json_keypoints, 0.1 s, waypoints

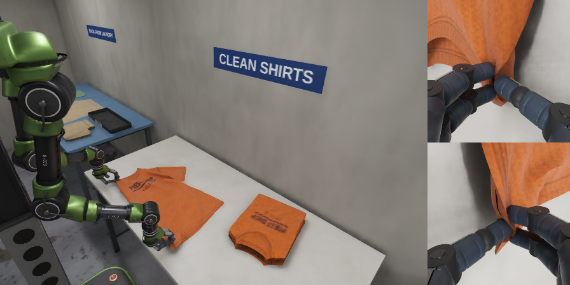R 329 -319 43, 53 0 -85, 85 0 53, 0, tips 0 3 141, 12 14 145, -12 15 145. L 357 301 39, 56 0 -83, -83 0 -56, 0, tips 0 5 144, 12 -12 147, -12 -9 147. Base. Camera -49 -1036 1017, 59 64 -50, 73 -68 -1
{"right": {"points": [265.5, -318.3, 144.8, 320.5, -318.6, 37.7, 337.4, -318.6, 48.2], "thumb": [0.0, 2.6, 141.5], "index": [11.5, 14.0, 145.2], "middle": [-11.5, 15.4, 144.9]}, "left": {"points": [290.0, 300.6, 138.7, 348.7, 301.0, 33.6, 365.3, 301.0, 44.7], "thumb": [0.0, 4.7, 143.6], "index": [11.5, -11.9, 147.1], "middle": [-11.5, -8.6, 146.8]}, "base": [0.0, 0.0, 0.000]}

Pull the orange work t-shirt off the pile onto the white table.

{"right": {"points": [262.7, -319.5, 141.9, 318.6, -319.7, 35.3, 335.5, -319.7, 46.0], "thumb": [0.0, 7.6, 136.5], "index": [11.5, 5.0, 141.2], "middle": [-11.5, 6.9, 141.4]}, "left": {"points": [289.2, 301.4, 138.2, 348.8, 301.1, 33.5, 365.3, 301.2, 44.8], "thumb": [0.0, -19.3, 128.8], "index": [11.5, 10.7, 136.2], "middle": [-11.5, 12.7, 135.6]}, "base": [0.1, 0.3, 0.000]}
